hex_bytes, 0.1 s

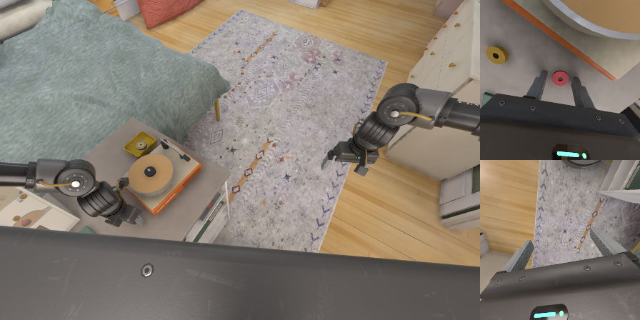R 364 618 337, 1 100 1, -100 1 8, 110. L -363 741 189, 0 100 0, 96 0 -29, 48. Base. Camera 754, 2 86 51, 100 -2 0

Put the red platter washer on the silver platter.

8008008008008008000007FB8048017F37F07EBED9800800800
